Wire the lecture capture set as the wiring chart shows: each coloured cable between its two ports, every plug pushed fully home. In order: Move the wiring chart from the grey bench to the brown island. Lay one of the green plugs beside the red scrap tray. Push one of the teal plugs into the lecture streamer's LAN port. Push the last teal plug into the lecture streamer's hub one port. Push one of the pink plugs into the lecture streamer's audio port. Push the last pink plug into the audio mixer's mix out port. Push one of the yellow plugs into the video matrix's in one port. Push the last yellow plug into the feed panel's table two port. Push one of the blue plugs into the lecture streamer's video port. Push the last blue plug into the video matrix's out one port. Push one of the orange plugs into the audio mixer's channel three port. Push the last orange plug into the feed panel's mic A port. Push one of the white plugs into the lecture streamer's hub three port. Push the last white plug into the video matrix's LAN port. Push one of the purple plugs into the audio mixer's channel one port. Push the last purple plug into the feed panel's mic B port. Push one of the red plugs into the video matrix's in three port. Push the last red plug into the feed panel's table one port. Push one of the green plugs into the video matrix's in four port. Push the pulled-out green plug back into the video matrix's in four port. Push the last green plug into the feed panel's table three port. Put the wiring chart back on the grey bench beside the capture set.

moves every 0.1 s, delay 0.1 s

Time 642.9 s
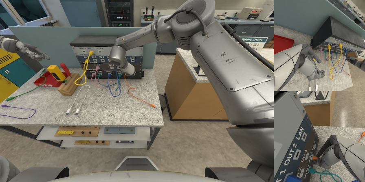C549 R483604398462570560587550497002t516535635i518558636m507548567r489547560e544518331 L372563373584542467498441419017t515473634i516425636m507453580r489456571e360535288 E500548

R504499506490496500500t507516495
R503499505490497500500t507516495
R502499504492497501500t507516495
R501499504495498501500t507517495i503483493
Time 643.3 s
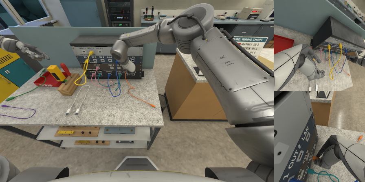C549 R483605399460577549587549494002t516535635i518558636m507548567r489547560e546522332 L372563373584542467498441419017t515473634i516425636m507453580r489456571e360535288 E500548

R501499505t507516495i503485494
R500500505499499500500t507516495
Rt507516495
Rt507515495i502484493
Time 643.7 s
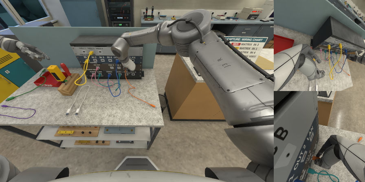C549 R483605402458579545587549494001t516536634i519558636m507548567r489547560e546524332 L372563373584542467498441419017t515473634i516425636m507453580r489456571e360535288 E500548

Rt507518494i503480491
Rt508521493i504477490
Rt507516495i503484494
Rt507520493i504480491
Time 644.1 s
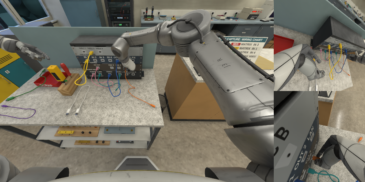C549 R483605402458579546587549494001t516535634i518558636m507548567r489547560e546525332 L372563373584542467498441419017t515473634i516425636m507453580r489456571e360535288 E500548

R501498501t508523492i505477489
R501498503t508526490i506474487
R501499504t508530488i506471485
R501500505t508532486i507469483
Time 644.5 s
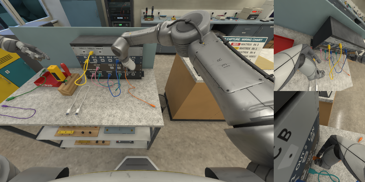C548 R483605403458579546587549494001t516536634i518557635m507548567r489547560e546525333 L372563373584542467498441419017t515473634i516425636m507453580r489456571e360535289 E500548

R501499505t508532486
R502498506t508532487
R501499507t508531487
R500501507t508532487
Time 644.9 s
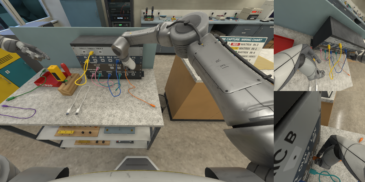C548 R483604405458579545587549494001t516536634i518557635m507548567r489547560e545526333 L372563374584542467498441419017t515473634i516425636m507453580r489456571e360535289 E500548

R500502507501501500500t508532486
R500503506t508532486
R502500504t508532486
R502499504t508532486
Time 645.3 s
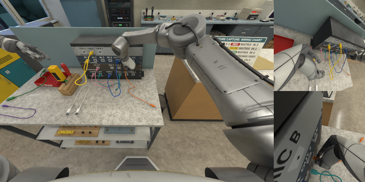C548 R483605406458579546587549494001t516536634i518557635m507548567r489547560e544527333 L372563374584542467498441419017t515473634i516425636m507453580r489456571e360535290 E500548

R502500504t508532487
R502502504t508531487
Rt508531487
R501501504t508532487i507468483
Rt508532487
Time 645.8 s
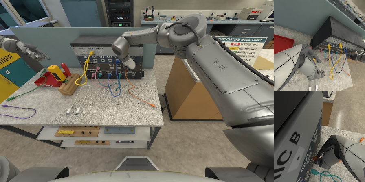C548 R483605406458579546587549494001t516536634i518557636m507548567r489547560e545527334 L372563374584542467498441419017t515473634i516425636m507453580r489456571e361535290 E500548

Rt508532487i507469483
Rt508531487i507468483
Rt508532487
R502500503t506523492i505477489 L504499497t500498500i500502500
R501500502t501507498i501493497 L514495486501501501500t500495499i500504499
R501499500t500499500i500501500 L526492473502502501500t501491498i501509498m500500497r500500497
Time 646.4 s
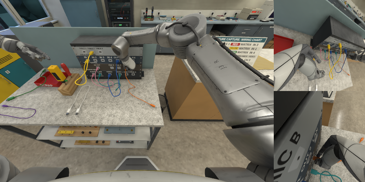C548 R483605405458579546587549494001t516535634i518558636m507548567r489547560e545526333 L374563371584543466498441419015t515471634i517427635m507453580r489456571e359533285 E500548

L539496460505504501500t500498500i500501500m500500501r500501500
R503496497 L548505455507506502500t499503501m500500501r500500501
R511484489500499499500t500500499i500501500 L554511455508508502500t499505501
R520469481501498499500t500498499i500503499 L558515458508508502500
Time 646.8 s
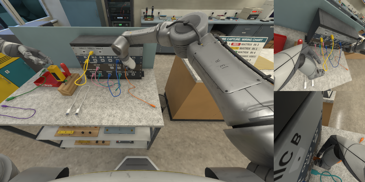C549 R484604404459579546587549494004t516533635i518559636m507548567r489547560e545526332 L389564356581547464494447415012t515469634i517428635m507453580r489457571e353528268 E500548

R531458474502495497500t499495500i499509500m500500502r500498504 L560518461508508502500
R539455469502492494500t499495500i499510500m500499507r500499505 L562520465509508502500
R545456468503490493500t500498500m500499506r500499506 L563521470509508501500
R549460469503490493500t500501500m499499508r500499506e546458478 L563523475508508501500
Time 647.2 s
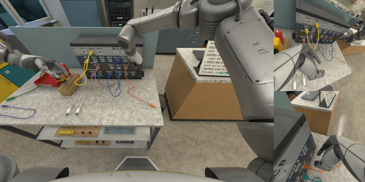C548 R499585392459579545590543505012t515529634i517569635m507547573r489545565e564505327 L416573340574555461484459410014t515471634i517428635m507453580r489457572e351524254 E500548

R554465470503490493500m499500506r500499505e549463474 L564525480508508501500e498513512
R558470470503490493500m499500505r500499504e552469472 L566526484509507501500e500518520
R561475471503490493500r500499503e555476469 L567528489509507501500e501522532
R563479472504490493500m500500502 L568527494509507501500
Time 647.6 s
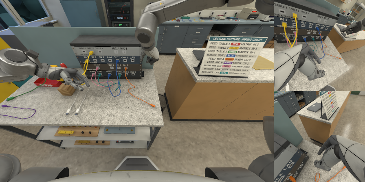C548 R518573382460580544592535519011t515531634i517570635m506547579r489544570e581493318 L438583334569560460475468409014t515471634i517428635m507453580r489457572e350528258 E500548

R565483473504490493500 L568528499509507501500
R566486474504490494500 L567528503509507501500
R567489475505490494500e561501454 L566528508510507500500e524523565
R568491476505490494500e560507449 L565528513510507500500e533519567
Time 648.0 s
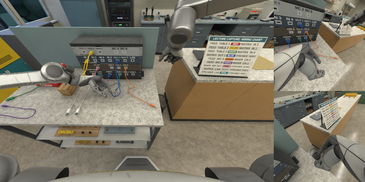C549 R548566369460580544590524536011t515531634i517570635m507547580r489543571e612488296 L468597334564566461465481409014t515471634i517428635m507453580r489457572e357540284 E500548

R568492476505490494500e560515444 L564529517509507501500e540517567
R568494476506490495500e560524438 L562530520509506501500e546516564
R567495477506490496500e556533433 L560530522510506500500e549517558
R567496477506490496500e551542428 L555529522510506500500e549518550
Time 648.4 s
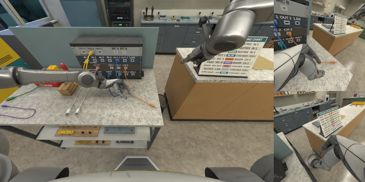C549 R575563360459580545585514551011t515531634i517570635m507547580r489543571e637497269 L493610342560571463455492411014t515471634i517428635m507453580r489457572e374548309 E500548

R567496477507489496500 L546528519508505500500
R565497478507489496500 L536524515506503500500
R562497479506490496500 L526521508504501500500
R557497481506491497500 L518517504
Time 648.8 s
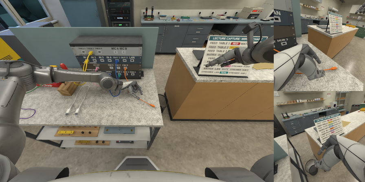C548 R602562351457578545576505565011t515531634i517570635m507547580r489543571e650520237 L509620349558574466450499413014t515471634i517428635m507453580r489457572e388555321 E500548

R549497484505494498500e505539454 L509510501
R539498487503496498500
R521498492
hold
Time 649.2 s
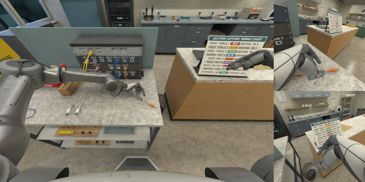C548 R619562346455577546572500570011t515531634i517570635m507547580r489543571e651532223 L512623349558574466450500413014t515471634i517428635m507453580r489457572e391556324 E500548

hold
hold
hold
hold
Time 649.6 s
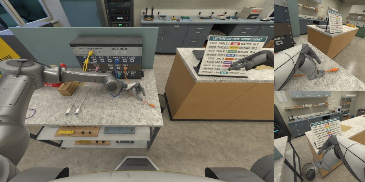C548 R619562346455577546572500570011t515531634i517570635m507547580r489543571e651532222 L512623349558574467451500413014t515471634i517428635m507453580r489457572e392555323 E500548

L499499498
R497498499
hold
hold
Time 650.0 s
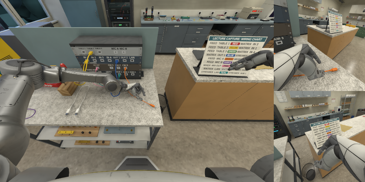C548 R618562346455577546572500570011t515531634i517570635m507547580r489543571e651532222 L512623349558574467450500413014t515471634i517428635m507453580r489457572e392555324 E500548

hold
L510501492
L521504485501501500500
L527507482
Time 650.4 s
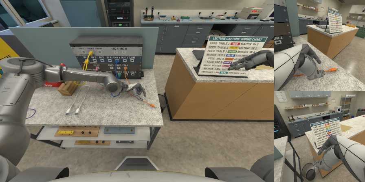C548 R618562346455577546572500570011t515531634i517570635m507547580r489543571e652532222 L516624347558574467450500413014t515471634i517428635m507453580r489457572e396554326 E500548

L526509483500501500500
L521510487500501500500
L516511490
L511512492
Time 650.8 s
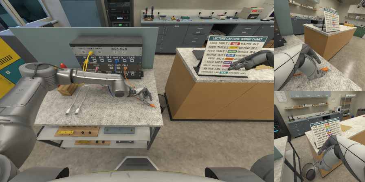C548 R618562346455577546572500570011t515531634i517570635m507547580r489543571e651532222 L524628342558574466449500414014t515471634i517428635m507453580r489457572e400561327 E500548

L507513493
L504511496
L501510497
hold
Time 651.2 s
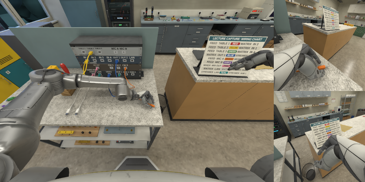C548 R618562346455577546572500570011t515531634i517570635m507547580r489543571e651532223 L527633340558574466449500414014t515471634i517428635m507453580r489457572e403569327 E500548

L499502498
L499502499t501497500i500503500
Lt501495500i500505500
hold
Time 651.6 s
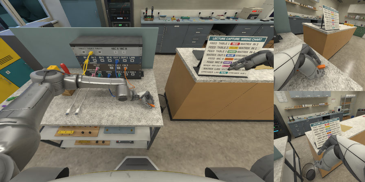C548 R618562346455577546572500570011t515531634i517570635m507547580r489543571e651532223 L527633340558574466449500414012t515470634i517430636m507453580r489457572e403570328 E500548

Lt501495500i500505500
Lt501494500i500505500
Li500505500
Lt501493500i500505500
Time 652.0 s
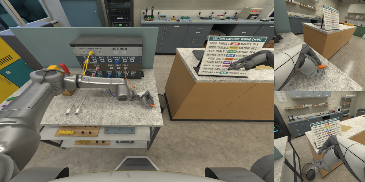C548 R618562346455577546572500570011t515531634i517570635m507547580r489543571e651532223 L527633340558574465449500414007t515468635i517436636m507453580r489457572e403569328 E500548

Lt502492499i501505500
R499499499 Lt502491499i501506500
Lt501493499i501506500
Lt501491497i501506497m500500499r500500499
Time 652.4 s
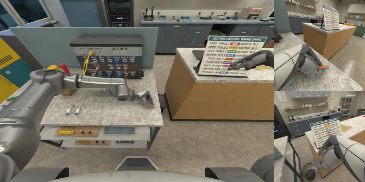C548 R618562346455577546572500570011t515531634i517570635m507547580r489543571e651532223 L527633340558574465449500414002t516465636i518440637m507453580r489457572e403569328 E500548

Lt502484495i502512495m500500497r500500497
Lt503478492i503517492m500500496
Lt502480493r500500497
Lt502480493m500500497r500500497
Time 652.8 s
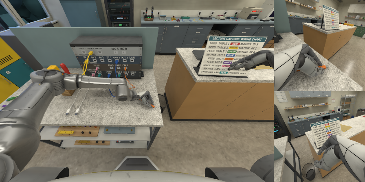C548 R618562346455577546572500570011t515531634i517570635m507547580r489543571e651532223 L527633340558574465449500414000t516463635i518441636m507453577r489456569e403570328 E500548

Lt502480494m500500497r500500497
Lt502480493m500500497r500500497
Lt502480493m500500497r500499497
Lt502480493m500500497r500499497
Lt502480493m500500497r500499497
Lt502480494m500500497r500499497
Lt502480494m500499497
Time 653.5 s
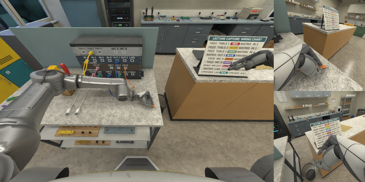C548 R618562346455577546572500570011t515531634i517570635m507547580r489543571e651532223 L527633340558574466449500414000t516463635i518441635m507453571r489455562e403570328 E500548

Lt502480493r500499499
Lt502480493m500499499r500499499
Lt502480493m500499499
L498493500t503472489i504525488r500499500
L496478502501498500500t504467485i506530484
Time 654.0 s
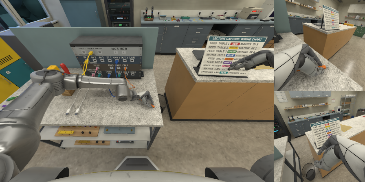C548 R618562346455577546572500570011t515531634i517570635m507547580r489543571e651532223 L527633340558574466449500414001t516463635i518441636m507452568r489454560e403570328 E500548

L492462504501491501500t504470487i505528486
L485451507500480501500t503478492i503520491r500500499e481502490
R491494499500500501500 L477447511500470501500t503478492i504521491e483503490
R478488503500499501500 L473447516501466501500t503474490i505524489
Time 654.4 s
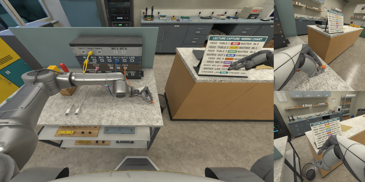C548 R618562346455577546572500570011t515531634i517570635m507547580r489543571e651532222 L524620342561575474461500408000t516462635i517441635m507451567r489453560e398568325 E500548

R463489509498495504500 L471450520501465501500t503471488i505528486
R449499515496489509500 L470453522501465501500t504468486i506530484r500500501
R441509517494484513500 L469455523500465501500t504467485i506532483
R440515517493483514500 L468456523500465502500t504467485
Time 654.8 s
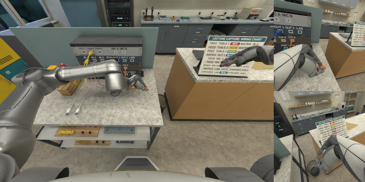C548 R601560351444574538564509577011t515531634i517570635m507547580r489543571e651522236 L511597353565575510515500401000t516462634i518441636m507451567r489453560e396563325 E500548

R439516517492483514500 L467458524500465502500t504467485
R439518517491484514500 L467460525499465502500t504467486e520464513
R438519517490485514500e486487561 L466463527499465502500t504468485e519446511
R438520518490485513500e484498564 L464466530499465502500t504467486e518432507
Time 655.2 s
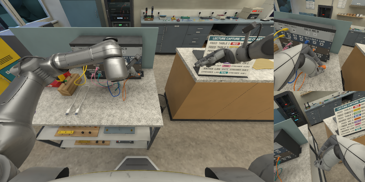C548 R575567357424564513540530587011t515531634i517570635m507547580r489543571e646512258 L498581365552576539560499420000t516462634i518441636m507451567r489453560e402548329 E500548

R438522517489485512500 L463471533499465502500t504467486e517430501
R438521518489486511500 L461476535498465502500t504467486e519438498
R440520517489487509500 L459482536498465501500t504467486e521449497
R445518515489489508500 L460490536499466501500t504467486e524460498
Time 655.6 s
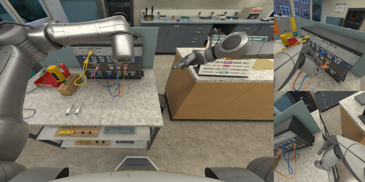C549 R553574363416553489518547586011t515531634i517570635m507547580r489543571e640514278 L484571378530578555588499453000t516462635i518441636m507451567r489453560e407527329 E500548

R452516512492492506500 L465497533499471501500t504467485e524472500
R461513509495495503500 L472501527499479501500t505467485i506532483e521479500
R473507505 L478502520500487501500t505467485e515484499
R487503501500500501500 L482502515500493501500t504468485e508491499
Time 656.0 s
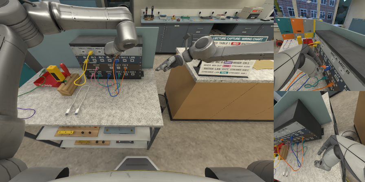C549 R533581368415544471503559581011t515531634i517570635m507547580r489543571e631520297 L469570392506579561600499491000t516462635i518441636m507451567r489453560e415514327 E500548

L488502509500497500500t504468485i506531483
Lt504468485
L498500500t503475490i505525488r500500499
R499499499 Lt502483495i502517493m500500499
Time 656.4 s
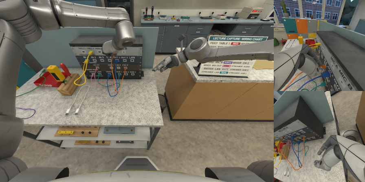C549 R530582369414543471502559581011t515531634i517570635m507547580r489543571e629521300 L464571397501579562600500498000t516462634i518441636m507451567r489453560e417511327 E500548

Lt502485496i502516494
Lt502484495
Li503515494m500500501
hold
